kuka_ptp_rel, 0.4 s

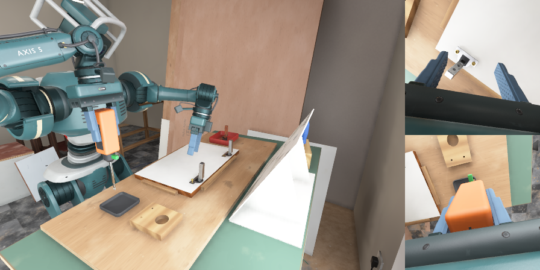R joints 113 48 -80 123 111 -102 78, 348 -166 269, 12 0 -99, -1 -100 0, 42. L joints 79 46 -72 110 99 -88 83, 412 123 134, -9 -30 -95, -34 90 -26, 74. Torso joints 357. Base. Camera 805 -474 430, -48 82 -32, 86 51 -1

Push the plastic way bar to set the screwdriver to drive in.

R: PTP_REL {A1 0.52, A2 -17.62, A3 -1.58, A4 -11.97, A5 -1.63, A6 1.93, A7 5.26}
R: GRIP(32.2)
L: PTP_REL {A1 -4.89, A2 9.39, A3 6.66, A4 -5.14, A5 18.87, A6 4.10, A7 4.77}
SET_torso({t1 1.0})
